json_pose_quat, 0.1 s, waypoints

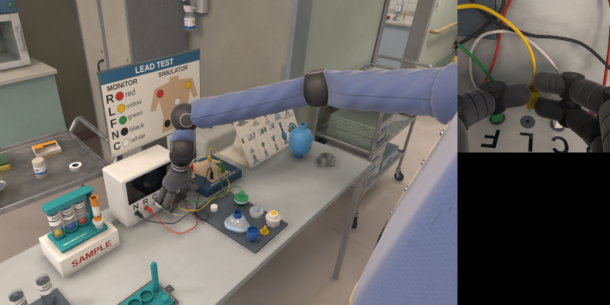R 886 6 52, 24 2 -97, -14 99 -1, 3, tips 0 -15 159, 15 9 160, -15 12 162. Base. Camera 31 584 862, 61 -61 -50, -69 -72 2
{"arm": {"position": [0.886, 0.006, 0.052], "rotation": [0.119, -0.068, 0.991, 0.001], "gripper": 0.003, "thumb": [0.000, -0.015, 0.159], "index": [0.015, 0.009, 0.160], "middle": [-0.015, 0.012, 0.162]}, "base": [0.000, 0.000, 0.000]}

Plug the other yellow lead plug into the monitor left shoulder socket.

{"arm": {"position": [0.889, 0.007, 0.050], "rotation": [0.123, -0.062, 0.990, 0.001], "gripper": 0.000, "thumb": [0.000, 0.003, 0.147], "index": [0.015, -0.005, 0.151], "middle": [-0.015, -0.004, 0.152]}}
